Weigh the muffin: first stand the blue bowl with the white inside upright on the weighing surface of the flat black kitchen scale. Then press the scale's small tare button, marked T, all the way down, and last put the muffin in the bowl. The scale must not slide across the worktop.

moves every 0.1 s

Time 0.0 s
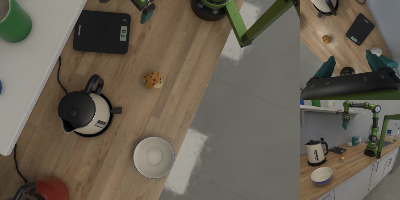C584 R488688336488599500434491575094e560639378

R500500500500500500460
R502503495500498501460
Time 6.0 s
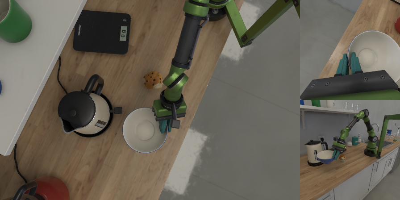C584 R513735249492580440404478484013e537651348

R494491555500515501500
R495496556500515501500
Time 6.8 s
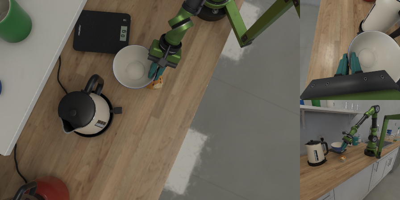C584 R501733297466580451407478529013e558639373

R458499541501515500500
R454499538500515501500
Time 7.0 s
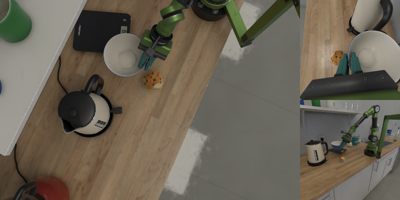C584 R495733303462580454409478537013e558639374

R452499536500515501500
R452501535501515501500
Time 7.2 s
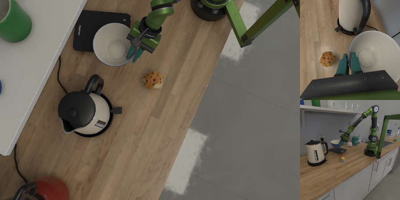C584 R482733312456580460415479549013e556639374

R453503535501515501500
R456509534500516501500
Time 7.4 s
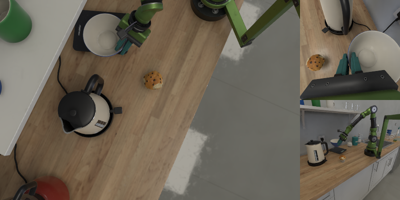C584 R475734317453581464420478556013e553640373

R458518534500516501500
R466527529500513501500
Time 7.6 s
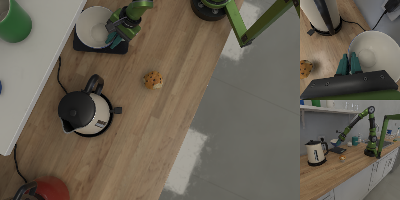C584 R464739326448580470429479567013e547641371

R476533523501510501500
R486532517501507501500
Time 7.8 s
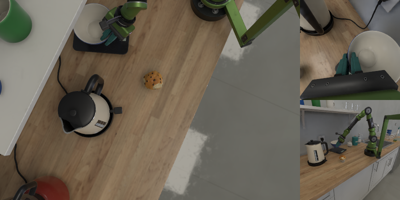C584 R460746330446580474433478571013e540643369

R493525510
R497514505
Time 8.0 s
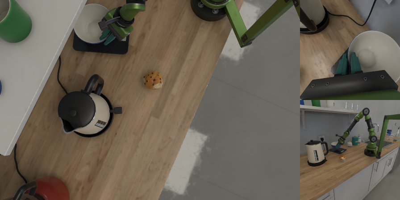C584 R458751332446580475434478572013e535645368

hold
hold
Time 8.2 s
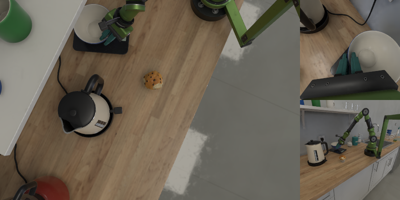C584 R458752332446580475434478572013e534646368

R500501501
R500505501499500500500
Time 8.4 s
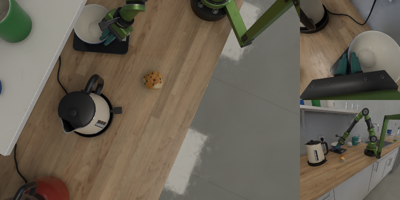C584 R458752332446580475434478572013e534646368

R500509500497500500500
R500509500497500500500
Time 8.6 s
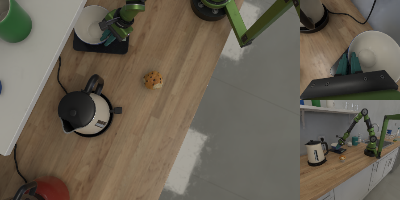C584 R458755332446580472434481573013e531647370

R500507500498500500500
hold
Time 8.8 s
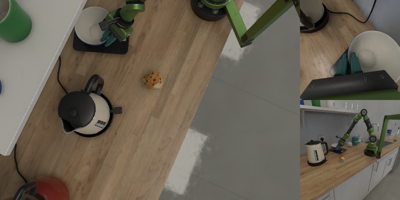C584 R458756332446579471434482573013e529647371

hold
hold
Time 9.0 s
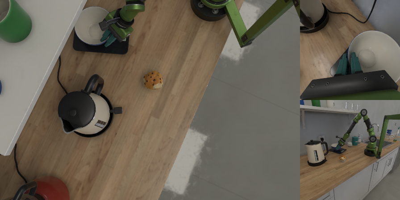C584 R458756332447580471434482573013e529647372

hold
R500501500500500500523
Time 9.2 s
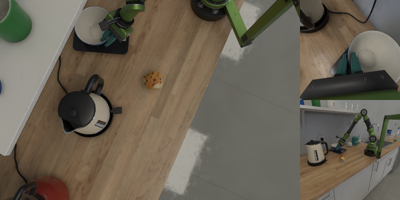C584 R458756332447580471434482573013e529647371

hold
hold
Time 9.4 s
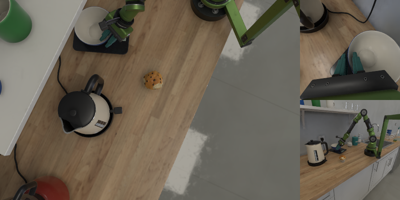C584 R458756332447580471434482573027e529647371

hold
hold
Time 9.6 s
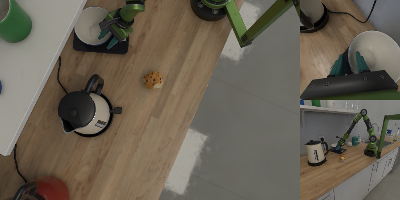C584 R458756332447580471434482573036e529648371

hold
R503496502
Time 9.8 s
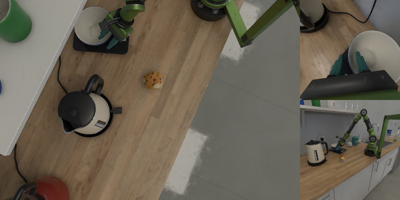C584 R458756332447580471434482573036e529648371

R507489504
R513482510499502499500
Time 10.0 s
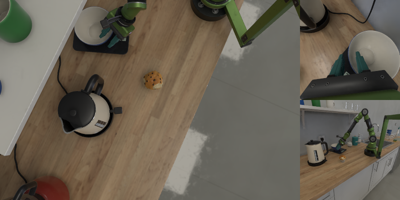C584 R460753333447579471434482573036e531646372

R519476517499505497500
R520477524498507496500
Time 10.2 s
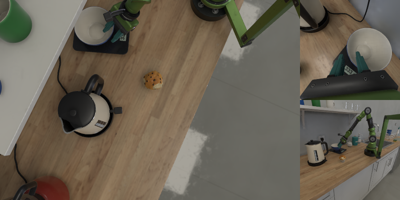C584 R465747337447580473437485576036e538643375

R518485529497509495500
R515494533496511495500
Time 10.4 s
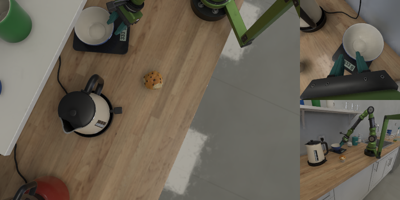C584 R468745344448582474442489581036e545641379

R513504533496512495500
R511512533496512494500
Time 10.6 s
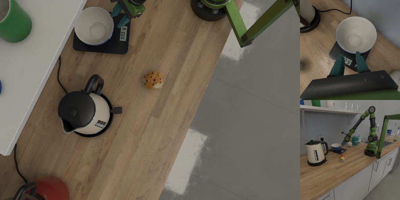C584 R471746351449583476449493586036e548640382

R508522525496511495500
R505529515496509496500
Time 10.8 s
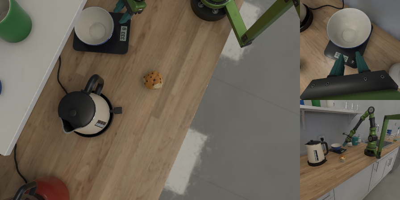C584 R472752355450584478456498590036e546641386

R503527507498506497500e472510515
R502520504e478509513
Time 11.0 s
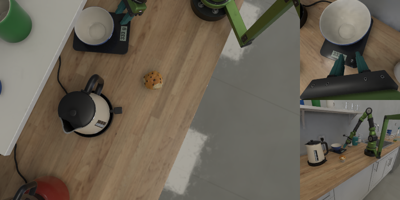C584 R473757357451584478459500591036e540643389

R501511502e488505507
Re496502501
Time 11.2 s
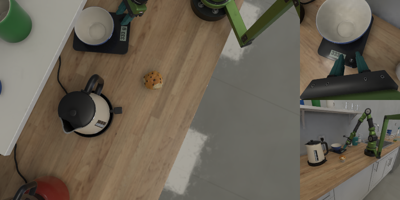C584 R473759357451584479459500591036e536645391

hold
hold
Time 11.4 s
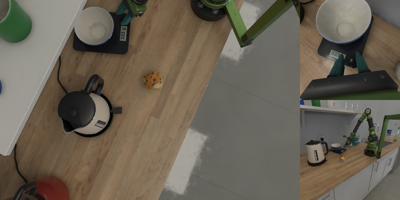C584 R473759357451584479459499591036e536645391

R500501500499500500464
R500503500
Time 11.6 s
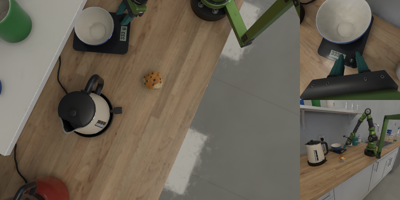C584 R473759357451584478459500591036e536645392

R500505500500500500500
R500505500
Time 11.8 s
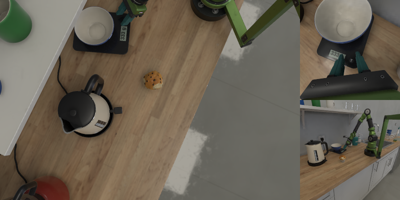C584 R473760357451584478459500591032e535645393

R500505500
R500505500
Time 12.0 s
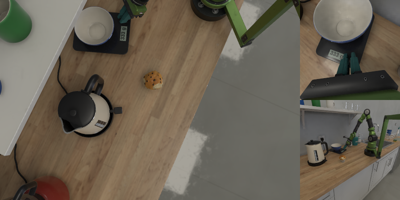C584 R473761357451584478459500591003e534646393

R500506500
R500506500
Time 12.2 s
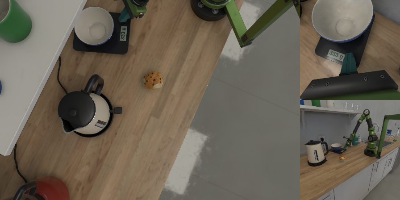C584 R473763357451584478459500591000e532647394

R500506500
R500505500
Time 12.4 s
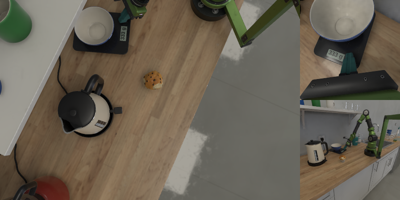C584 R473764357451584478459500591000e531648395

R500504500
R500503500
R500500500
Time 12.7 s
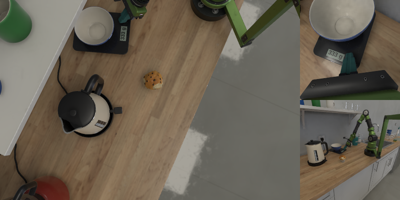C584 R473764357451584478459500591000e530648395

hold
hold
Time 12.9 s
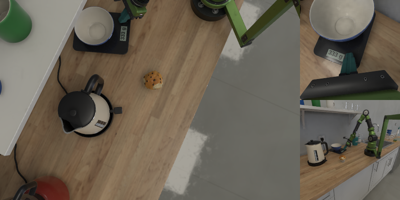C584 R473764357451584478459500591000e530648395

hold
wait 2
R500491500
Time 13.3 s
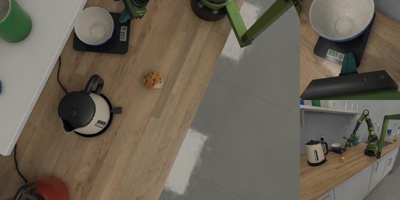C584 R473764357451584478459500591000e530648395

R501483500
R500486500
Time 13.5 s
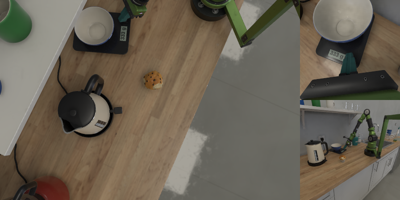C584 R473760357451584478459500591000e535646393

hold
hold
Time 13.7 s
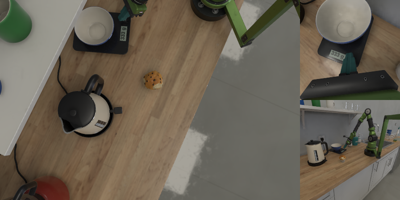C584 R473759357451584478459500591000e536645392

R500500500
R501499499500500500540
R503494491500498500540
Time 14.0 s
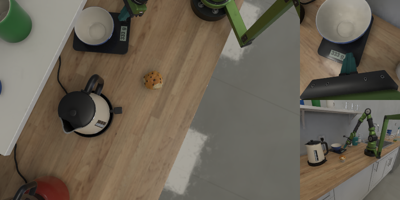C584 R473759357451584478459500591000e536645392

R507488481500495500540
R510482468500490501540
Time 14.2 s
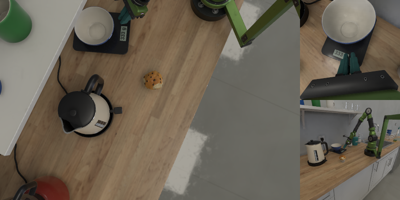C584 R475757353452584477456500590016e539643389

R513479457499485501540
R517480451499482500540
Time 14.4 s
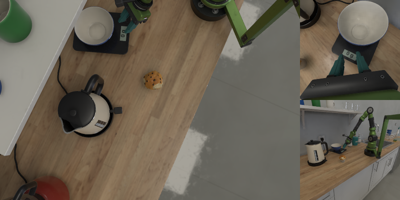C584 R477752344454584471447500585045e544642385

R522484450500482500540
R527488450499482501535
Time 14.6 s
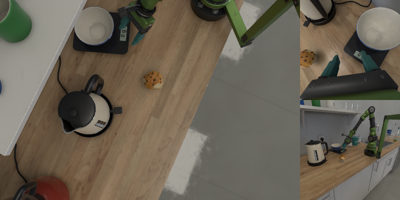C584 R480749336457584467439500579067e547640381

R530492451499483501500
R532495453499483500500
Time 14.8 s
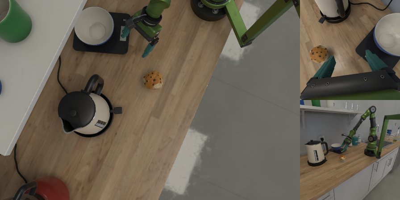C584 R488747323462583460427500568094e549640379

R535497455499482500500
R536499463499484500500
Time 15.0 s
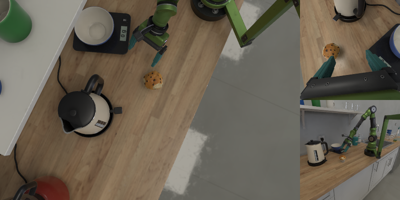C584 R496746313468583455419500558094e550640378

R535501470499486500500
R525504477499489500500
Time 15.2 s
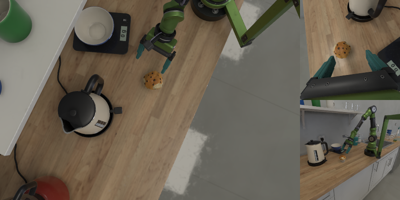C584 R503746307472583451413500549094e550640377

R514505483499492500500
R505503491
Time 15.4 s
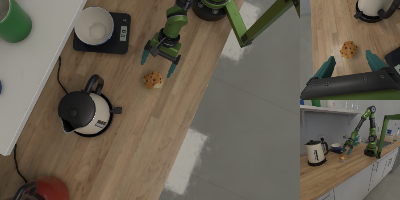C584 R507747303475583449410500544094e547641376

R501501497500499500500
hold
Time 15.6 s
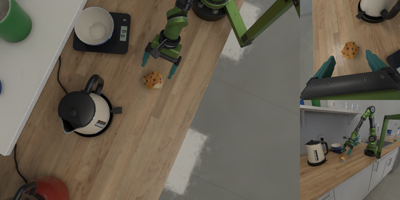C584 R507747302476583449410500543094e547641376

hold
R498506497
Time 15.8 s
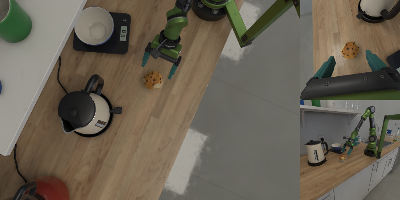C584 R507747302476583449410500543094e547641376

R496512492
R495518488
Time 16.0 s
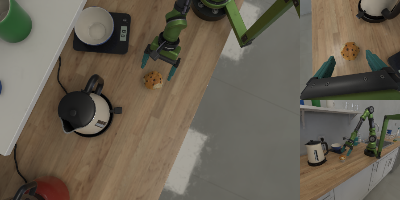C584 R506750301476583449410500543094e543642374

R493522486
R493523486
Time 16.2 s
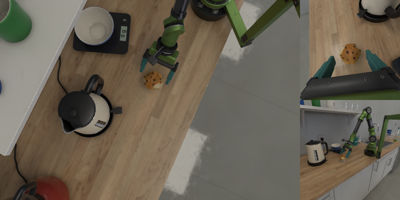C584 R505754298476583449410500543094e536644370

R495520488
R496515491
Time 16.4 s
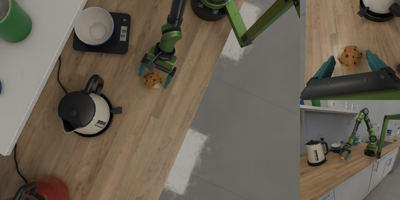C584 R504759295476583449410500543094e531647367

R497510494
R498505497
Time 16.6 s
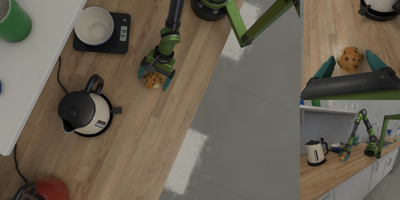C584 R503761294476583449410500543094e528649365

hold
hold
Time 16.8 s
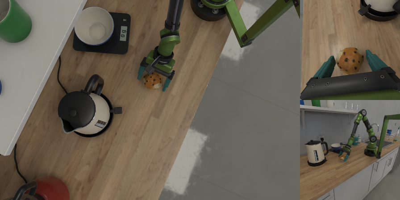C584 R503762294476583449410500543094e527650365

hold
R500500500500500500468
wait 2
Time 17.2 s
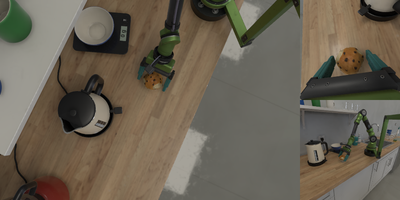C584 R503762293476583449410500543094e527650365

hold
hold
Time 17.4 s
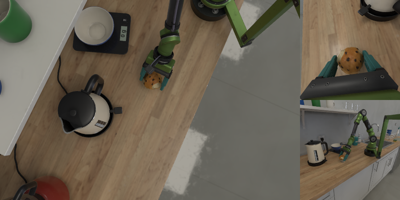C584 R503762293476583449410500543069e527650365

hold
hold
hold
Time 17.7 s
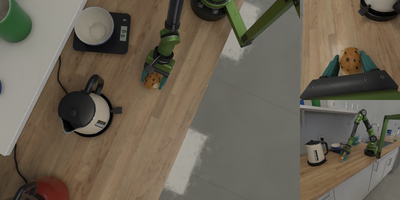C584 R503762293476583449410500543063e527650365

R498495502
R493486505
